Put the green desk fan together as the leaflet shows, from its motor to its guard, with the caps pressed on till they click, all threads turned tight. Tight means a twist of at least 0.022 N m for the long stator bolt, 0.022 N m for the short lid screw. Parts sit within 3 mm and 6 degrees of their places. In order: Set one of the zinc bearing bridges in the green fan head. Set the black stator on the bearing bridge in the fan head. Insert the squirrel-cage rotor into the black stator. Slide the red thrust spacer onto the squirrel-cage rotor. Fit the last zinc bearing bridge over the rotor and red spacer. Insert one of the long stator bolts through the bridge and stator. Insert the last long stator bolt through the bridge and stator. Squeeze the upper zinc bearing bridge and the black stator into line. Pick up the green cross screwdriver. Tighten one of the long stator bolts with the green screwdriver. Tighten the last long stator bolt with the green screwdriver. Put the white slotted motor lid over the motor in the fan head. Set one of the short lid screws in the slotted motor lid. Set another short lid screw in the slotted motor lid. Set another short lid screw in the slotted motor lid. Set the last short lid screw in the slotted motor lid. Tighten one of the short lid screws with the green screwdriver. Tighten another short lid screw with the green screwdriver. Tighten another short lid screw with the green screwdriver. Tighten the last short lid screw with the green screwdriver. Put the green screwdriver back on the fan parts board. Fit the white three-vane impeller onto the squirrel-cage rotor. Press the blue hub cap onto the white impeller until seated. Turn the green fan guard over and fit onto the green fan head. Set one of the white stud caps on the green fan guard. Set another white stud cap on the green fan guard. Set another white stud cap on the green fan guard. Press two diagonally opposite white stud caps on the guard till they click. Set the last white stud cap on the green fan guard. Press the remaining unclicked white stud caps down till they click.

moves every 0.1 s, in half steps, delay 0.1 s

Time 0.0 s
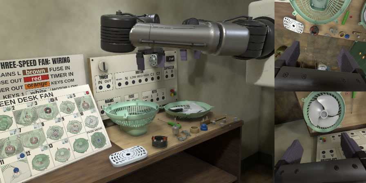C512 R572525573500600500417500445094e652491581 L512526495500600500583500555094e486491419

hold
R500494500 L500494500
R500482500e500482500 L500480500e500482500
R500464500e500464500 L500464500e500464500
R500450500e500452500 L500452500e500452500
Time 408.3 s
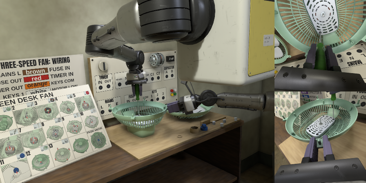C512 R530575508405526519520500598015e652562475 L495562531500600500400500496022e467495457

L501500498499494502500
L501496498499482502500e502492501
L500496497500444500500
L500496500500404500500e500492500
L500498500500384500500
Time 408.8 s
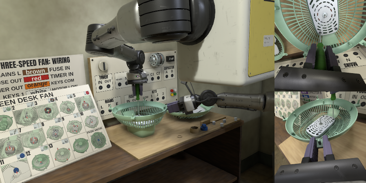C512 R530575508405526519520500598015e652562475 L495561531500600500405500469022e467494457

L502498501500380500500e503492502
L499500502500380500500
L499500502500380500500
L500502500500378500500e502496501
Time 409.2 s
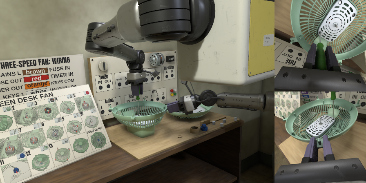C512 R530575508405526519520500598015e652562475 L495561531500600500462500408022e467494457

L500500500500378500500
L500498500500380500500e500494500
L500500500500380500500
L500500500500380500500e502494501
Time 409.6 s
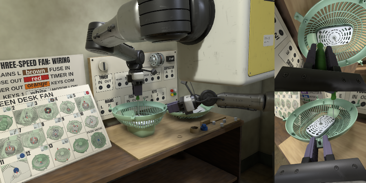C512 R530575508405526519520500598015e652562475 L495561531500600500546500411022e467493457

L500500500500380500500
L500500500500380500500e503488502
L500500500500378500500
L499498502500378500500
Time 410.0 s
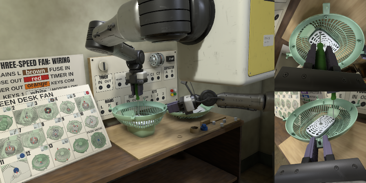C512 R530575508405526519520500598015e652562475 L495561531500600500598500478022e468491458

L499500502500378500500e501492498
L500500500500380500500
L500498500500380500500
L501500498500380500500e500496500
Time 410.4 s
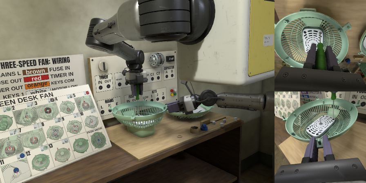C512 R530575508405526519520500598015e652562475 L495561531500600500579500561022e468490458

L498500499500378500500
L500500500500378500500e501488498
L498500499500380500500
L501500498500380500500e502490501
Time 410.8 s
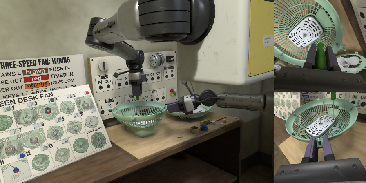C512 R530575508405526519520500598015e652562475 L495561531500600500504500600022e469488458

L500500500500386500500
L500498500500420500500
L500500500500458500500
L500500500500484500500
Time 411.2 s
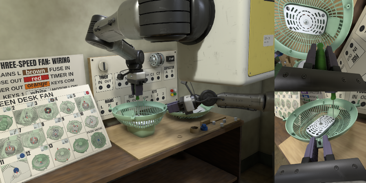C512 R530575508405526519520500598015e652562475 L495561531500600500440500580022e469488458

L500500500
hold
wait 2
L500502500
L500506500e505498504
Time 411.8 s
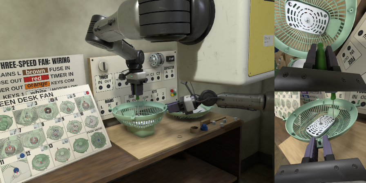C512 R530575508405526519520500598015e652562475 L495561531500600500437500578022e469488458

L500506500500508500500
L500504500502548501500
L498504499500594500500
L498504499500620500500e495510496
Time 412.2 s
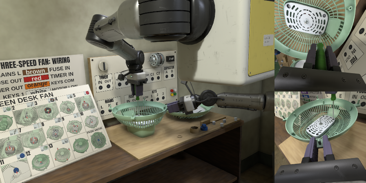C512 R530575508405526519520500598015e652562475 L495562531500600500456500590022e469489458

L500504500500624500500
L501504498500624500500e500504500
L501504498500626500500
L501504498500626500500
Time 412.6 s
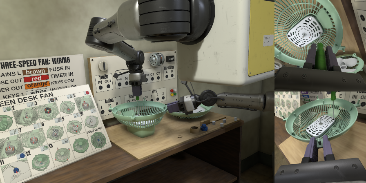C512 R530575508405526519520500598015e652562475 L495562531500600500541500591022e468490458

L500504500500618500500
L500504500500576500500e500504500
L500504500500530500500
hold
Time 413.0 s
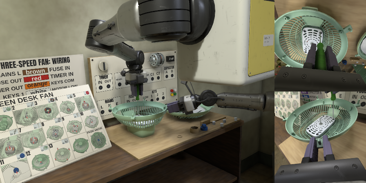C512 R530575508405526519520500598015e652562475 L495562531500600500589500546022e468491458

hold
L503504500500550500500
L503504500500600500500
L503504500500624500500e498506496
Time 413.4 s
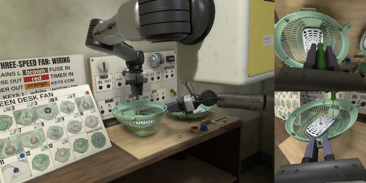C512 R530575508405526519520500598015e652562475 L495562531500600500597500524022e468492458

L503504500501626498500
L504504498501626498500e497504498
L503504500501624498500
L503504500500624500500
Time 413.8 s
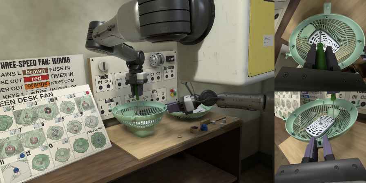C512 R530575508405526519520500598015e652562475 L495562531499600500580500440022e468492457

L503504500500618500500e500506500
L501504498501576498500
L501504498501530498500
hold
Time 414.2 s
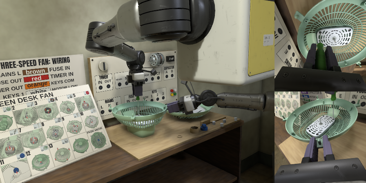C512 R530575508405526519520500598015e652562475 L495562531500600500526500403022e467493457

hold
L500504500498550499500
L500504500498600499500e503502502
L501504498500624500500
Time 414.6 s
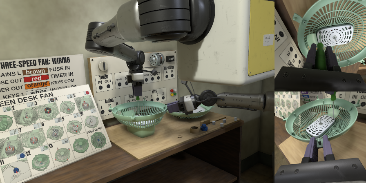C512 R530575508405526519520500598015e652562475 L495562531500600500503500400022e467493457

L501504498500624500500
L501504498500624500500
L500504497498624499500e500502500
L500504497500626500500
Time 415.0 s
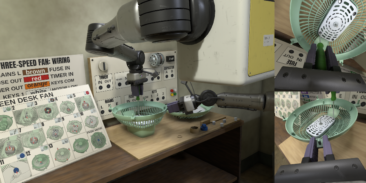C512 R530575508405526519520500598015e652562475 L495562531500600500424500435022e467494457

L498504499500618500500
L498504499500576500500
hold
hold
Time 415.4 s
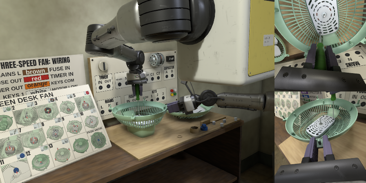C512 R530575508405526519520500598015e652562475 L495562531500600500400500496022e467495457

hold
L500500497499496502500
L500496497499482502500
L498496499500444500500e500492503
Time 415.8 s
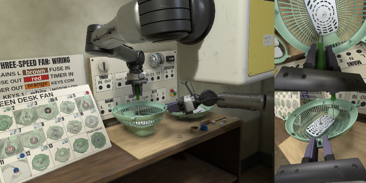C512 R530575508405526519520500598015e652562475 L495562530500600500400500491022e467495457

L500496500500404500500
L502498501500384500500
L502500501500380500500e505492504
L500500500500380500500
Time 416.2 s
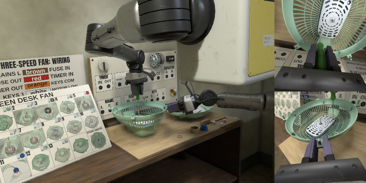C512 R530575508405526519520500598015e652562475 L495561531500600500434500425022e467494457

L500498500500378500500
L500500500500378500500e502498501
L499500502500380500500
L499500502500380500500e503492502
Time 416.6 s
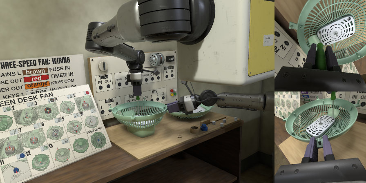C512 R530575508405526519520500598015e652562475 L495561531500600500515500401022e467493457

L500500500500380500500
L500500500500380500500
L500500500500378500500e502496501
L500500500500378500500
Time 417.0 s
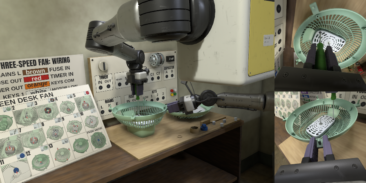C512 R530575508405526519520500598015e652562475 L495561531500600500586500448022e468492458

L500500500500380500500
L500500500500380500500e502494501
L498500499500378500500
L500498500500378500500e503486502
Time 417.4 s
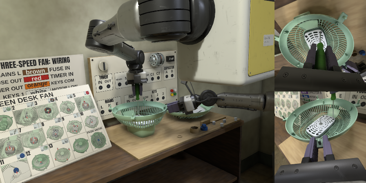C512 R530575508405526519520500598015e652562475 L495561531500600500595500533022e468491458

L500500500500380500500
L500498500500380500500
L498500499500380500500e500492500
L498500499500378500500
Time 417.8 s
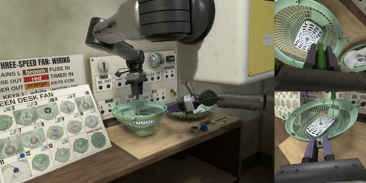C512 R530575508405526519520500598015e652562475 L495561531500600500536500593022e468489458

L500500500500378500500
L500500500500380500500e505488504
L500500500502386501500
L500498500502420501500
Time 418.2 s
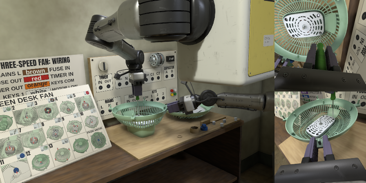C512 R530575508405526519520500598015e652562475 L495561531500600500453500588022e469487459

L501500498500458500500
L500500500500484500500
L500500500
hold
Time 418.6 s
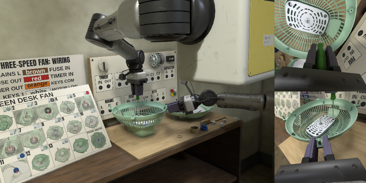C512 R530575508405526519520500598015e652562475 L495561531500600500437500578022e469487459

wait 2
L500502500
L500504500
L500504500500508500500
L500502500500548500500
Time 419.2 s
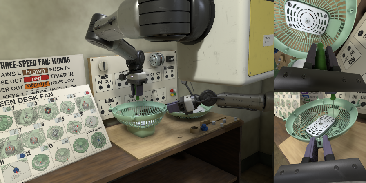C512 R530575508405526519520500598015e652562475 L495562531500600500439500579022e469487459

L500502500500594500500e497508498
L500502500500618500500
L500502500500622500500e497508498
L500502500500624500500
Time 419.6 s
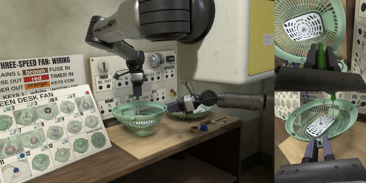C512 R530575508405526519520500598015e652562475 L495562531500600501510499600022e468489458

L501502498499624502500
L501502498499624502500e502506501
L502502501500616500500
L502502501498574499500
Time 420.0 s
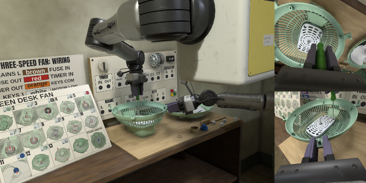C512 R530575508405526519520500598015e652562475 L495562531500600501583500556022e468490458

L501502498500530500500
L501502498500506500500
hold
L500502500500506500500
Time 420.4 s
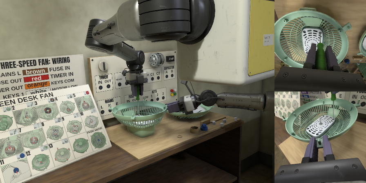C512 R530575508405526519520500598015e652562475 L495562531500600500589500545022e468491458

L500502500500548500500
L500502500500594500500e500502500
L500502500500618500500
L501502498500622500500
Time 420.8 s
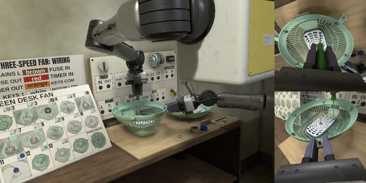C512 R530575508405526519520500598015e652562475 L495562531500600500600500491022e468492458

L500502500500624500500e500504500
L500502500500624500500
L500500500500624500500
L501500498500616500500e500502500
